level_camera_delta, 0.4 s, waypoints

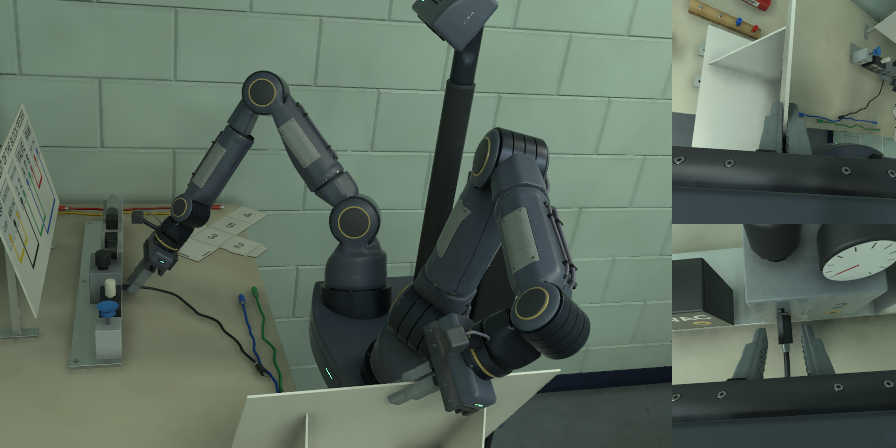R -376 893 1489, -55 83 -13, -24 -1 97, 33. L 142 586 768, -66 71 25, -23 -50 84, 3. Base. Camera 1788, 4 42 91, 99 -10 0

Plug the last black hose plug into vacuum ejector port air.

R552451487501473498501 L500499500501500500497
